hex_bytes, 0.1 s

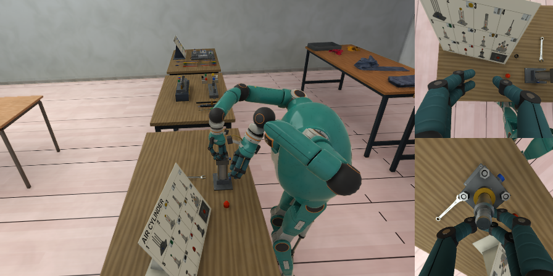R 22 756 1089, -1 100 1, 76 2 -64, 0, tips 0 -9 144, 12 12 147, -12 -4 141. L 75 603 779, -42 91 -2, -1 2 100, 30, tips 0 24 146, 12 -23 147, -12 -23 147. Base. Camera 940, -2 51 86, 100 3 0

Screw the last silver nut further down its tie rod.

7FE7FB80180B80E8CAFFF800800800800800800800800800800800800800800800C30800800800800800800800800800800800800
